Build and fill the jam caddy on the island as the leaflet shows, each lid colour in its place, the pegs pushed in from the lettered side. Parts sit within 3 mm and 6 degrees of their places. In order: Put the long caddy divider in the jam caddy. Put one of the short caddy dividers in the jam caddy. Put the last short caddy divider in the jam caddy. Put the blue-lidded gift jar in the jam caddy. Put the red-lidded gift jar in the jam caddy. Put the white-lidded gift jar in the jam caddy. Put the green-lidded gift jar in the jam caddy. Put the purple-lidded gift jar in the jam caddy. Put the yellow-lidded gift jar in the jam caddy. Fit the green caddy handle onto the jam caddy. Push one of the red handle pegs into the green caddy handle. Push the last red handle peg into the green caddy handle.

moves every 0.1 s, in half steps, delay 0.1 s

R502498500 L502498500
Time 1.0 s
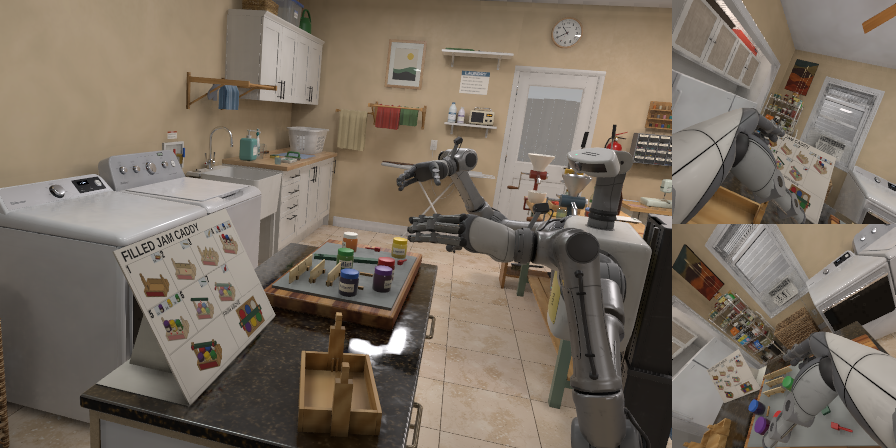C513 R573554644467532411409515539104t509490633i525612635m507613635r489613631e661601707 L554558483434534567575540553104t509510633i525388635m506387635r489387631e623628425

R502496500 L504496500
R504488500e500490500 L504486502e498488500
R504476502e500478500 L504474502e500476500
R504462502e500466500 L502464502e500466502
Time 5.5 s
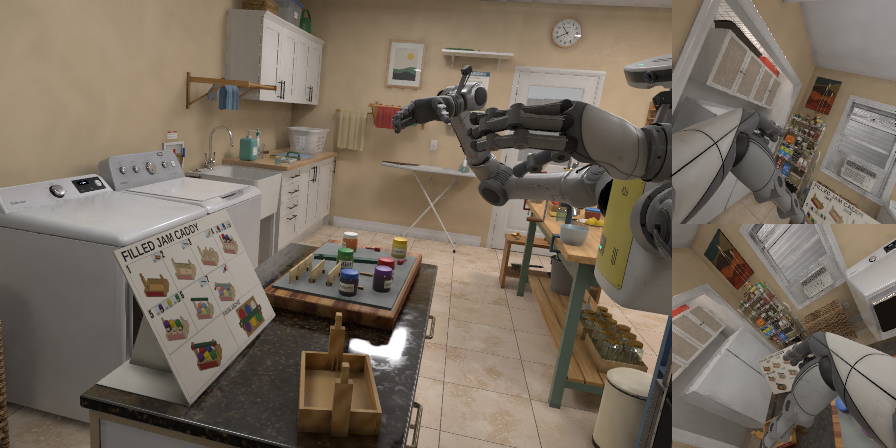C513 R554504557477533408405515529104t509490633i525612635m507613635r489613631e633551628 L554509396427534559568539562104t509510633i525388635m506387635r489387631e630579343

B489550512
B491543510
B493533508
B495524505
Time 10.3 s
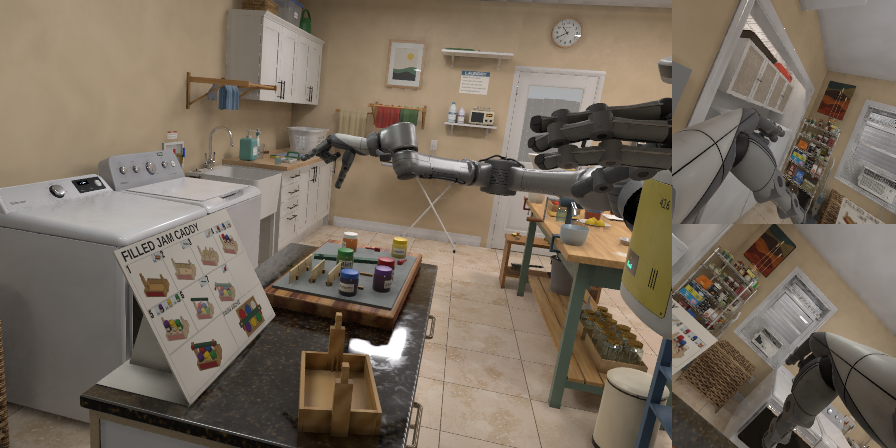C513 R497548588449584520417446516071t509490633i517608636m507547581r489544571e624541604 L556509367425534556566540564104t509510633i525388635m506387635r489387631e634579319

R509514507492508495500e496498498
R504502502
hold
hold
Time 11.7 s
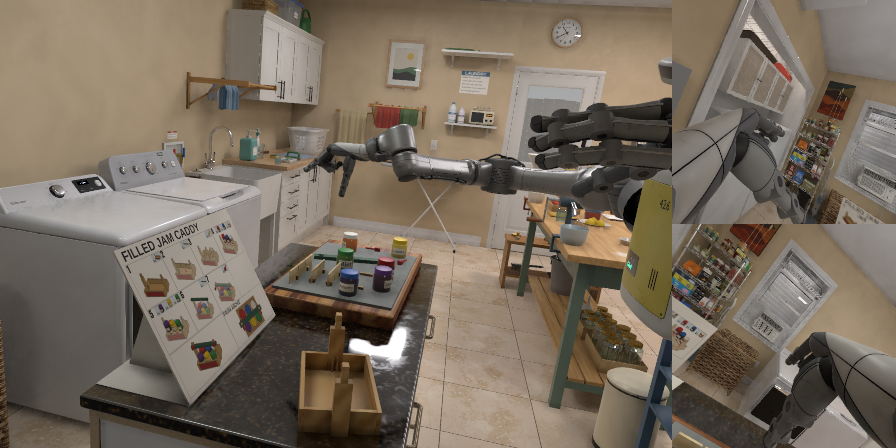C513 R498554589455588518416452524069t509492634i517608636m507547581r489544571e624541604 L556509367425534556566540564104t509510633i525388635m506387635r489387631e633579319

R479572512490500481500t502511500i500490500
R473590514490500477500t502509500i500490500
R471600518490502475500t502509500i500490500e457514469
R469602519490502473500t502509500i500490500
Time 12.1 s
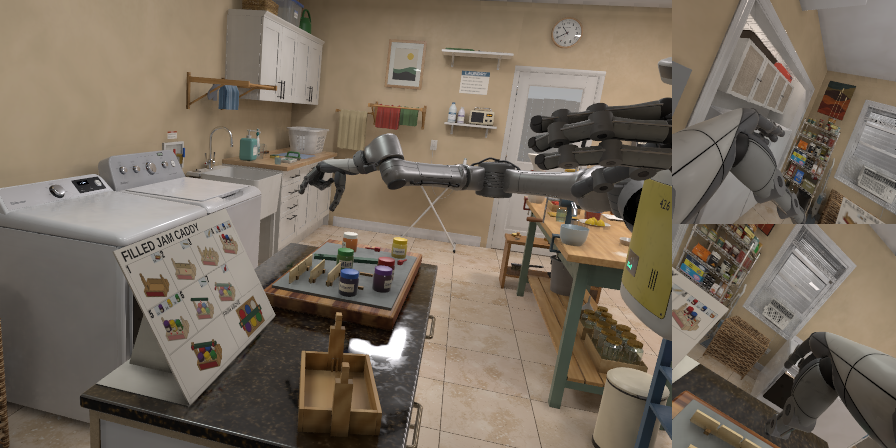C513 R492573592471595511409469527048t511506634i516594636m507547581r489544571e617544599 L556509367425534556566540564104t509510633i525388635m506387635r489387631e633578319

R471602516490500475500t502510500i500491500
R475602514490500477500t502510500i500491500
R481598512493500483500t502510500i500490500
R489584509497502488500t502508500i500489499
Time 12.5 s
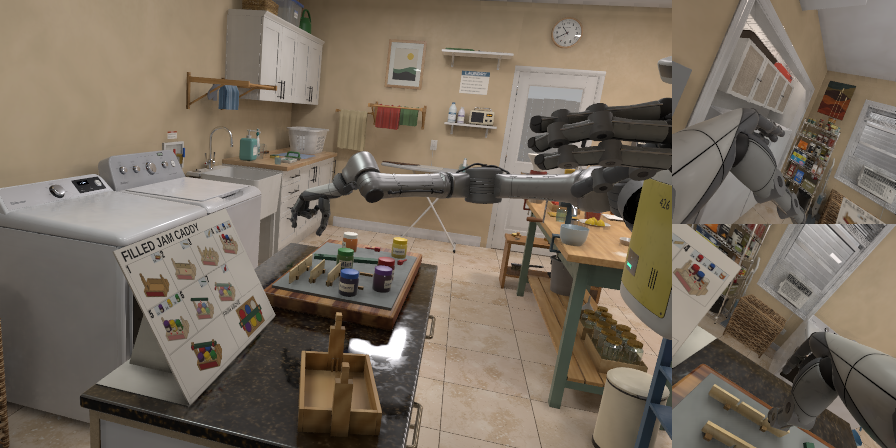C513 R487592594486599504405486529033t513517634i516584636m507547581r489544571e607548591 L556509367425534556566540564104t509510633i525388635m506387635r489387631e634579319

R496570504t501507500i500493499
R502548502500500500500t501507500i500494500
R504532502500500500500t501503500i500496500
R502512502t501503500
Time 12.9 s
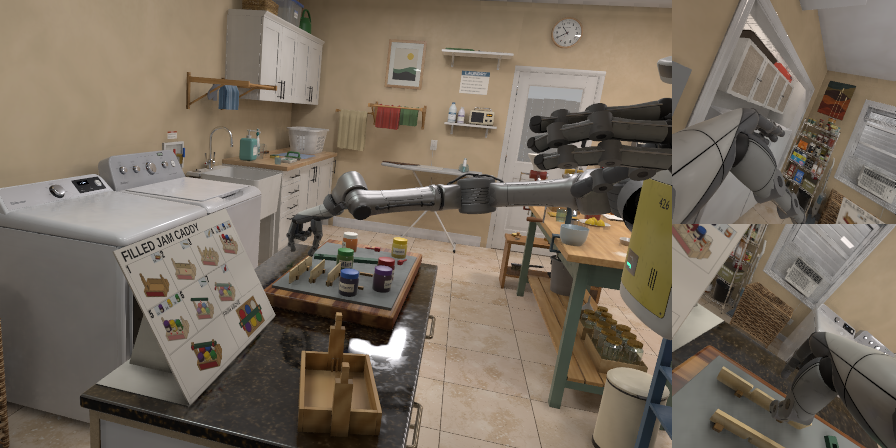C513 R486605595490599503405490529019t514526634i517575636m507546580r489544571e605554587 L556509367425534556566540564104t509510633i525388635m506387635r489387631e634579319

Ri500497499
Rt501511497i501488497m500501498r500500498
Rt500502500i499499500m500501500r500499500
R504498502t500506499i500496499m500500499r500500499
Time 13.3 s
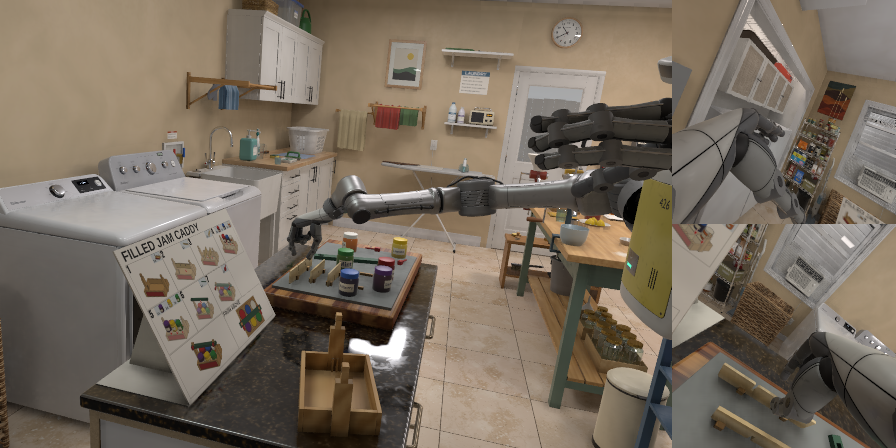C513 R486607595490599503405490529009t516532633i517567634m507547579r489544570e605554587 L556509367425534556566540564104t509510633i525388635m506387635r489387631e634579319

Rt500511497i501491497m500500497r500500498
Rt500498501i500503501m500500501r500500501
hold
Rm500500502r500500502
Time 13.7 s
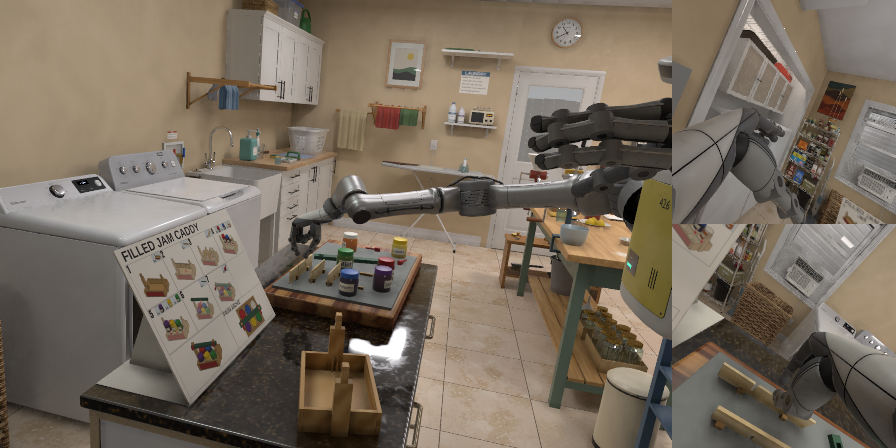C513 R486606595490599503405490529005t516536633i517566634m507547579r489543570e605554587 L556509367425534556566540564104t509510633i525388635m506387635r489387631e634579319

Rm500500501
R502502500t500502500i499499500
R502518500t501506500i500495500
R502534500
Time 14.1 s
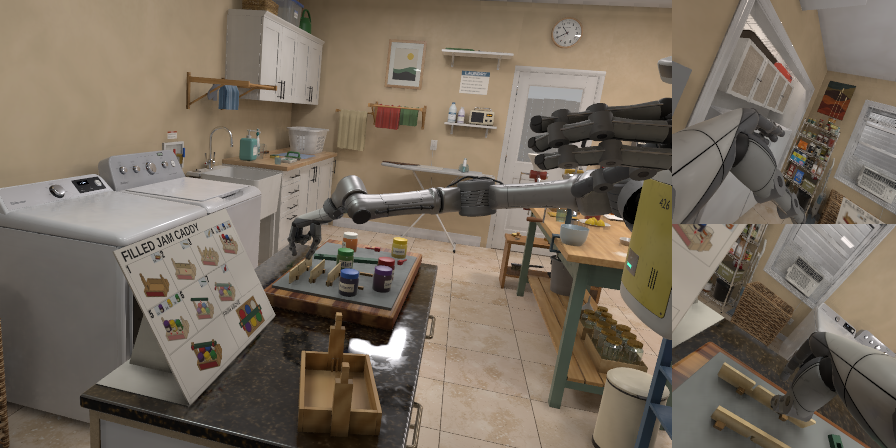C513 R486607595490599503405490529012t515531634i516571635m507547580r489543571e604555586 L556509367425534556566540564104t509510633i525388635m506387635r489387631e634579319

R502536502t501505500i501495500
R502528502t501504500i501495500e493512489
R502514500t500504500i500495500e493502493
Rt501504500i500495500
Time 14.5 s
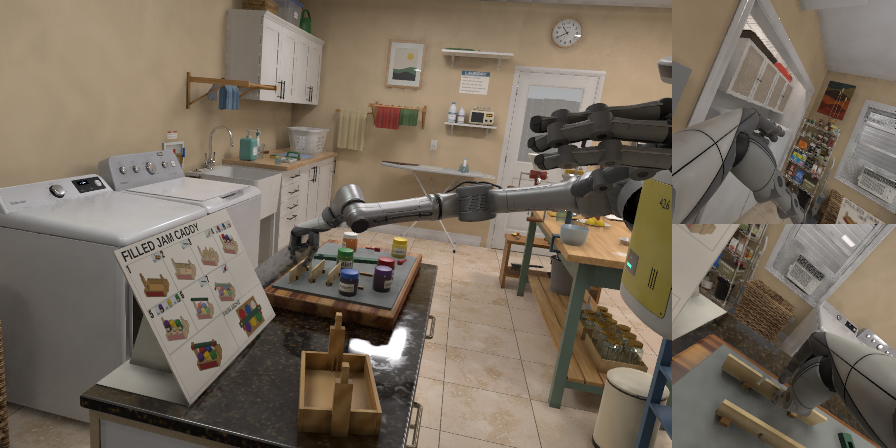C513 R486614595491599503405490529002t516537634i517564636m507547580r489543571e604557585 L556509367425534556566540564104t509510633i525388635m506387635r489387631e634579319

R504498500t501504500i500495500
Rt501505500i501495500
Rt500499500i501494500
R502498502t500505498i501495498m500500499
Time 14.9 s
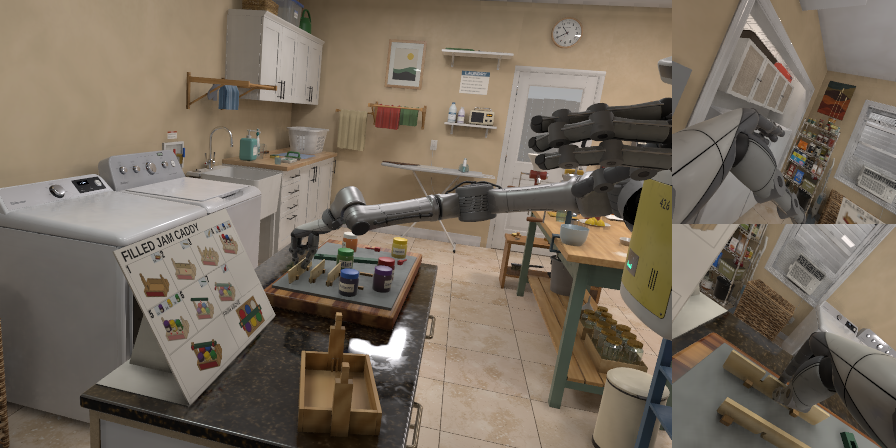C513 R486614595490599503405490529000t517541635i518559636m507547580r489543571e604557585 L556509367425534556566540564104t509510633i525388635m506387635r489387631e633579319

R502496502t503522491i504479490m500500497r500500497
R502480500t505539480i507466479m500500496
R502460500t506544474i509461473r500500497
R504434496500498502500t506543474m500500497r500500497
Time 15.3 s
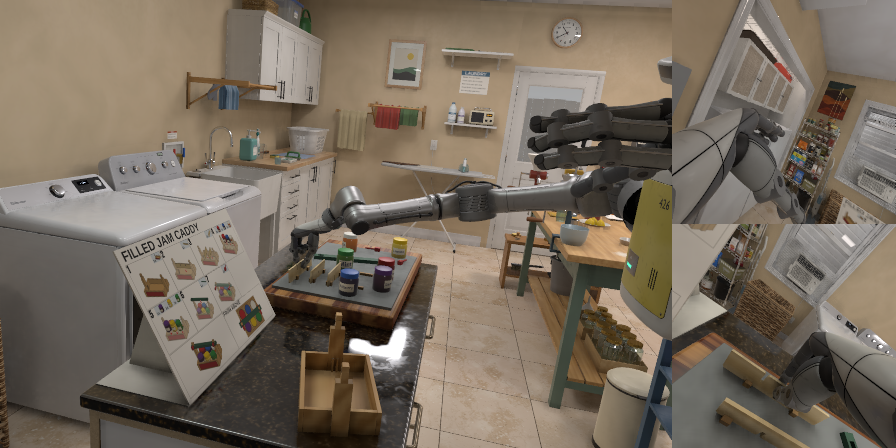C513 R486612595490599503405490529000t517542634i518556635m507547577r489544569e604556586 L556509367425534556566540564104t509510633i525388635m506387635r489387631e633579319

R507418487t506542475i509461473m500500497r500500497
R511410461500494500500t506541475i509460472m500500497r500500497
R517418434500492500500t505541476m500500497r500501497
R521444408500488500500t505541476m500500497r500501497e509474511
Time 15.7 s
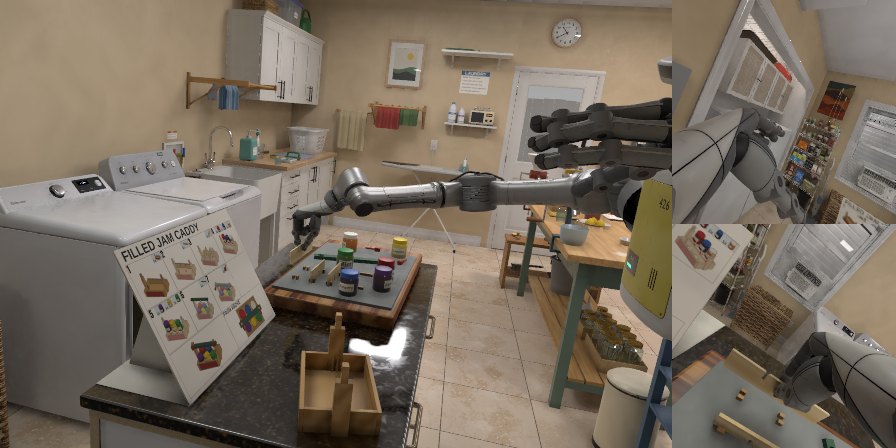C513 R487596589489599504404489526000t518544633i518557635m507547574r489544565e606549590 L556509367425534556566540564104t509510633i525388635m506387635r489387631e634579319

R524470396500486500500t505541476m500500497r500501497
R525488386498484500500t505541476m500500497r500501497
R525496386498484500500t505541476m500500497
R525498386500484500500t505541476m500501497r500501498
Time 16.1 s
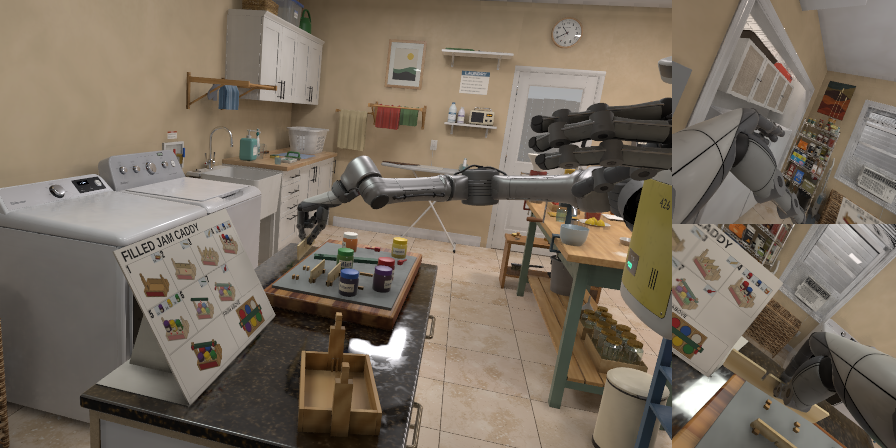C513 R491590568488599503402488517000t518544633i518557635m507547570r489545561e607548591 L556509367425534556566540564104t509510633i525388635m506387635r489387631e634579319

R527498383500484500500t505541476r500501499
R527498385498486500500t505540476m500501499e482508481
R527496385498486502500t505540476e478506478
R525496386498484502500t505540476
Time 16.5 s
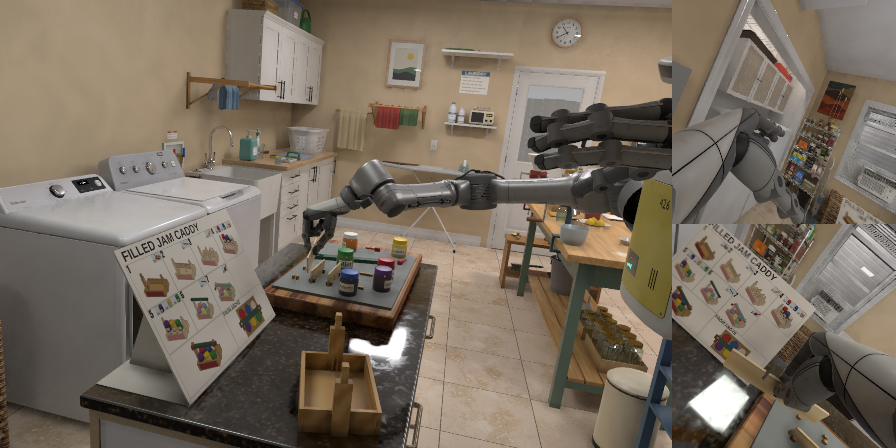C513 R496590544487599502401487507000t518544633i518557635m507548568r489546560e604550588 L556509367425534556566540564104t509510633i525388635m506387635r489387631e633579319

R525496388500484500500t505540476
R525496388500484500500t505540476
R525494388500486502500t505540476i509459472
R527496387498486502500t505540476e466508457
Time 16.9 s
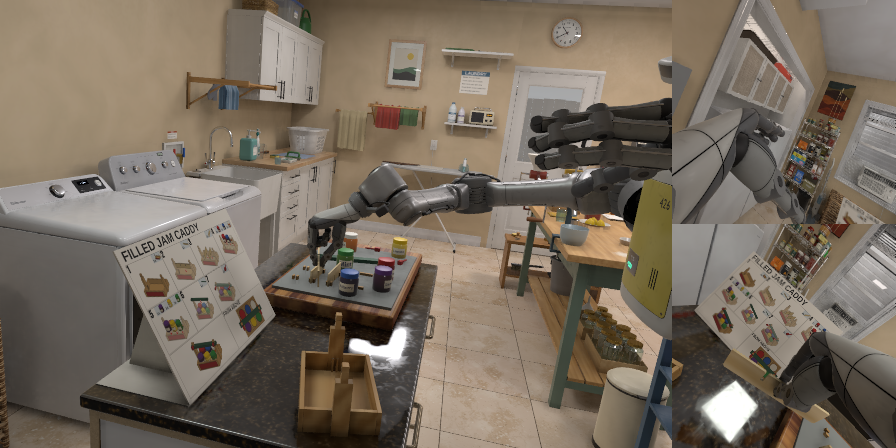C513 R501589521486599501401486496000t518544633i518557635m507549568r489546560e598553581 L556509367425534556566540564104t509510633i525388635m506387635r489387631e633579319

R527496387498484500500t505540476e466506455
R527496387498484500500t505540476e464506449
R525496388500486502500t505540476e463508443
R525496388500486502500t505540476e465508441
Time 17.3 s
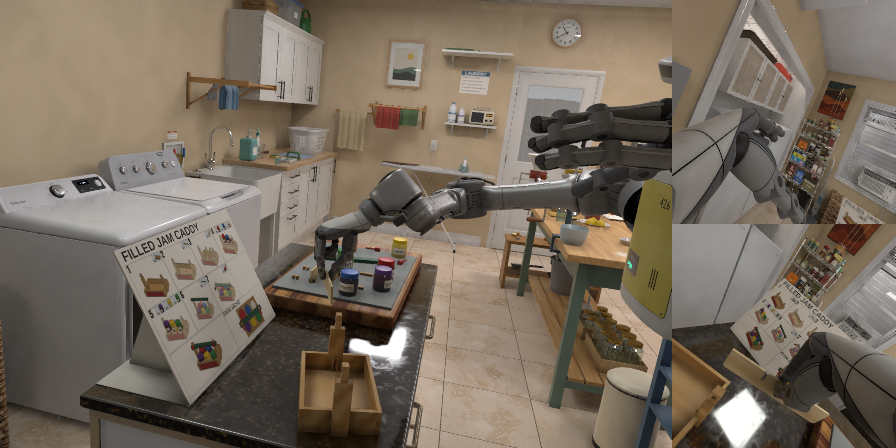C513 R506589497485599498402485486000t518544633i518557635m507549568r489546560e592554571 L556509367425534556566540564104t509510633i525388635m506387635r489387631e633578319

R525494388498484502500t505540476e465506437
R525496390498484502500t505540476e467504434
R526498396498486502500t505540476
R523504408498488500500t505540476
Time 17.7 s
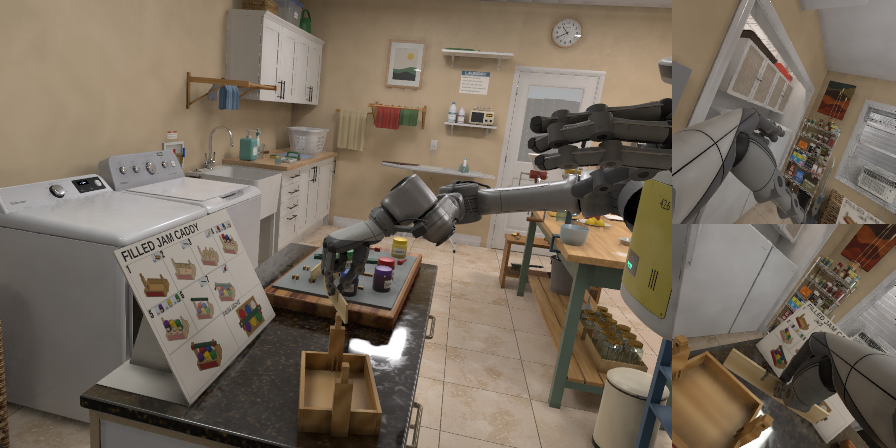C513 R510588474484599497404483476000t518544633i518557635m507549568r489546560e585555558 L556509367425534556566540564104t509510633i525388635m506387635r489387631e633578319

R518512428500490500500t505540476
R513518457t505540476
R509518481498498502500t505540476
R504510496t505540476
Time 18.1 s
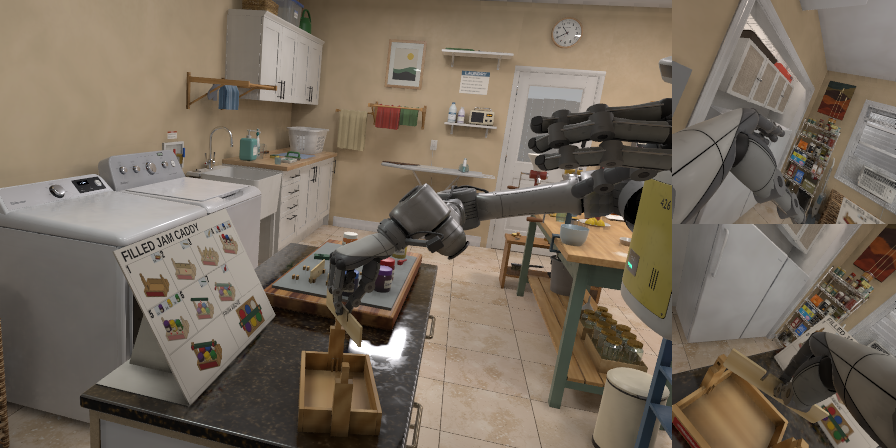C513 R513591460484599496406483470000t518544633i518557635m507549568r489546560e583558551 L556509366425534556566539564104t509510633i525388635m506387635r489387631e633578319

Rt505540476i509459471
Rt505540476
Rt505540476
Rt505540476
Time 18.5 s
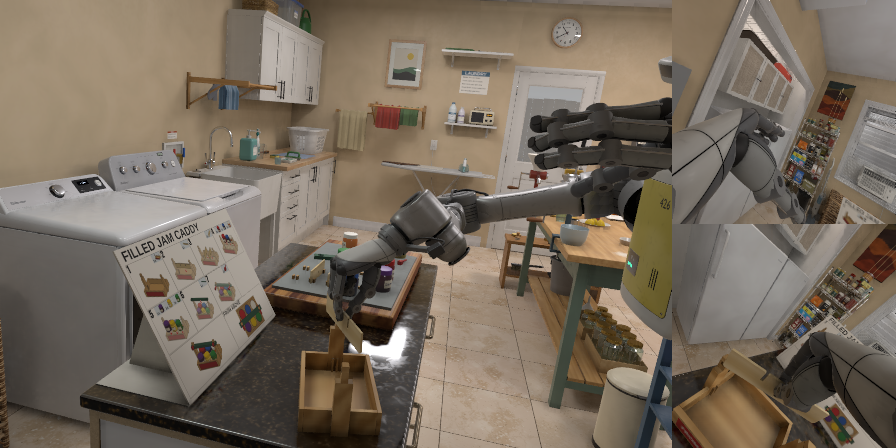C513 R513592460483598495406483470000t518544633i518557635m507549568r489546560e583559551 L556509367425534556566540564104t509510633i525388635m506387635r489387631e633578319

Rt505540476
Rt505540476
Rt505540476
R504498504t505540476
R502498504t505540476
Rt505540476
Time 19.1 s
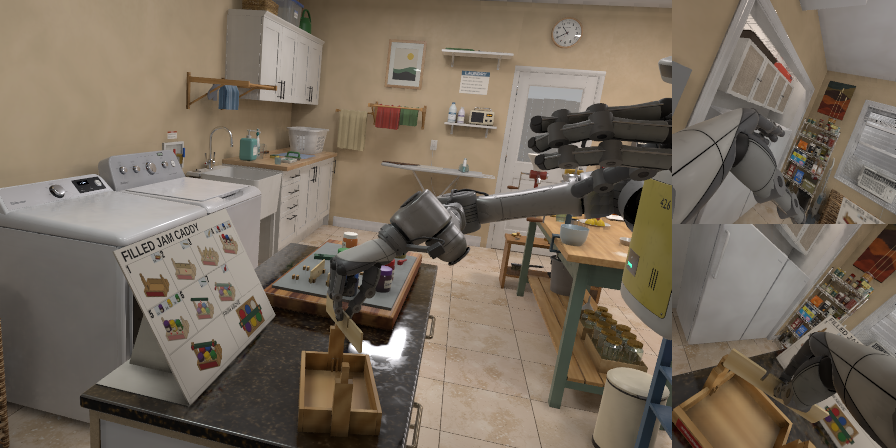C513 R513592460483598495406483470000t518544633i518557635m507549568r489546560e583559551 L556509367425534556566540564104t509510633i525388635m506387635r489387631e633578319

Rt505540476
Rt505540476
Rt505540476
R504508502500500502500t505540476
R508526503500502506500t505540476
R508546503500504506500t505540476e510532497
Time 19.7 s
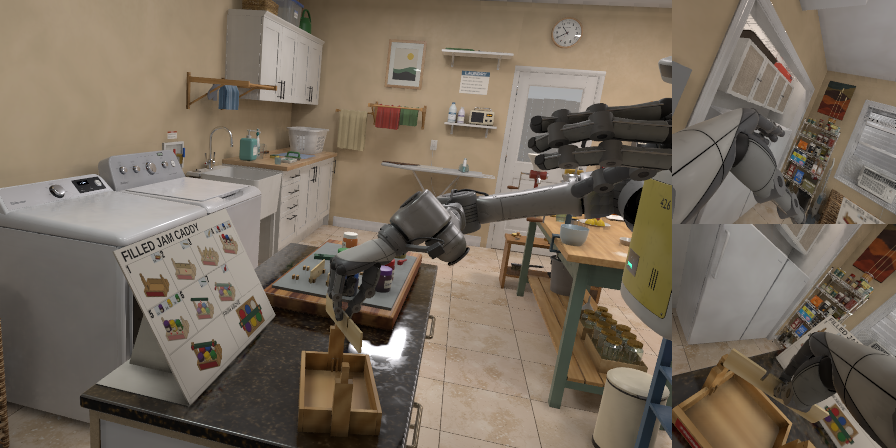C513 R513594460482598496406481471000t518544633i518557635m507549568r489546560e584561551 L556509367425534556566540564104t509510633i525388635m506387635r489387631e633578319

R506558504500504504500t505540476e509536493
R502560502500506502500t505540476e509536487
R504556500500514500500t505540476
R504542500500520500500t505540476
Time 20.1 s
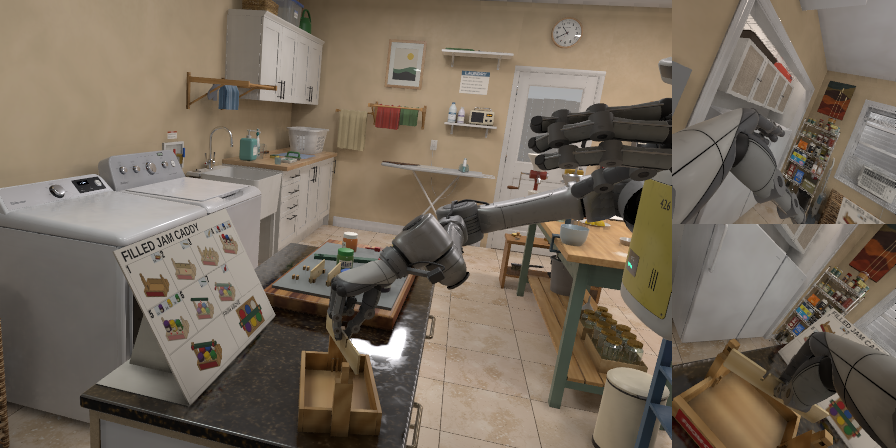C513 R513605460480598497405480474000t518544633i518557635m507549568r489546560e586568549 L556509367425534556566540564104t509510633i525388635m506387635r489387631e633578319

R504532500500522500500t505540476
R502526500500522502500t505540476
R504524502500522502500t505540477
R504524502500518500500t505540477
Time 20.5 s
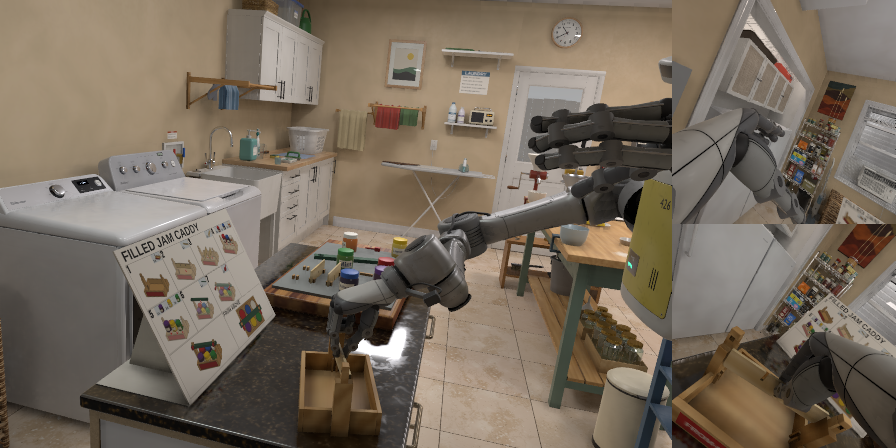C513 R513612460480598499403480489000t518544633i518557635m507549568r489546560e587574544 L556509367425534556566540564104t509510633i525388635m506387635r489387631e633578319

R504524500500512500500t505540477
R502522502t505540476
R502514502t505540477
R502506502500502500500t505540477
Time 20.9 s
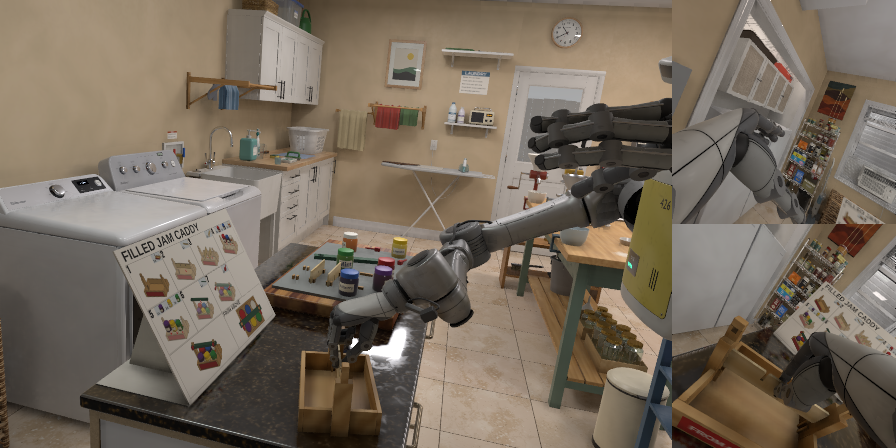C513 R513617460480598501402480497000t518544633i518557635m507549568r489546560e588577541 L556509367425534556566540564104t509510633i525388635m506387635r489387631e633578319

Rt505540477
Rt505540477
Rt505540477
Rt505540477i509458471
Rt505540477
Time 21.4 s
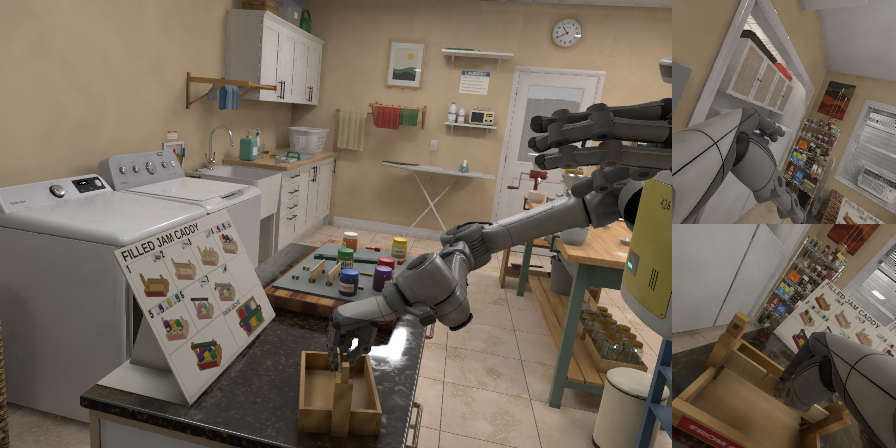C513 R513618460480598501402480497000t518544633i518557635m507549568r489546560e588578541 L556509367425534556566540564104t509510633i525388635m506387635r489387631e633578319

Rt505540477
R502500502t505540477
Rt505540477
Rt505540477
R502500500t505539477
R504502502t505539477
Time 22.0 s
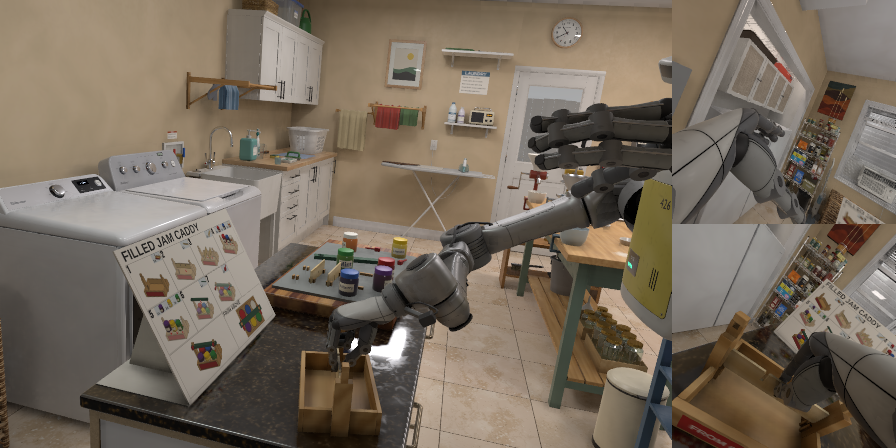C513 R513618460480598501402480497000t518544633i518557635m507549568r489546560e588578541 L556509367425534556566540564104t509510633i525388635m506387635r489387631e633578319

R504502502t505539477
Rt505540477
R502502502t505540477
R502504502t505539477e496494498
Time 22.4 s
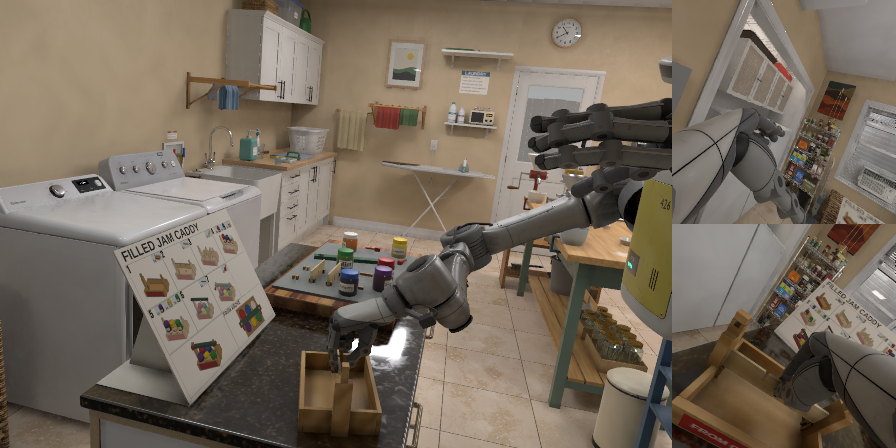C513 R513619460480598501402480497000t518544633i518557635m507549568r489546560e589578541 L556509367425534556566540564104t509510633i525388635m506387635r489387631e633578319

R502504502t505539477e498496498
R502502502t505539477
Rt505539477
Rt505539477
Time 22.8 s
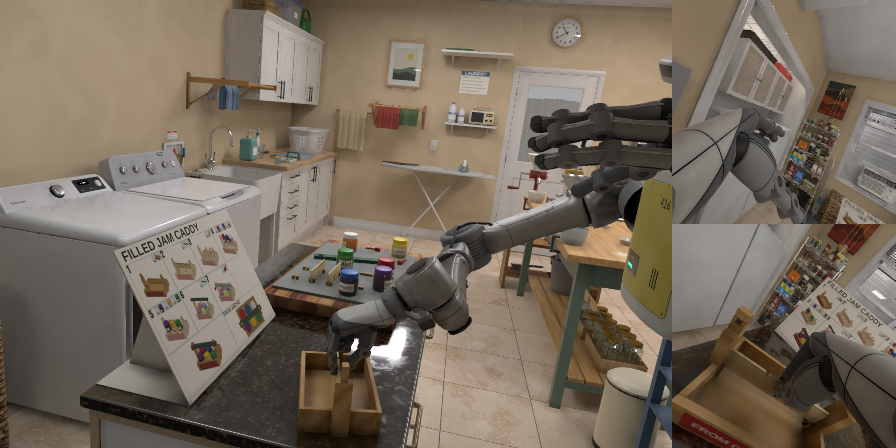C513 R513620460480598501402480497000t518544633i518557635m507549568r489546560e588578541 L556509367425534556566540564104t509510633i525388635m506387635r489387631e633578319

Rt505539477
Rt505539477
Rt505539477
Rt505539477
Rt505539477
Rt505539477
Rt505539477
R502502502t505539477
R502512502t505539477
R504518502t505539477
R504522502t505539477
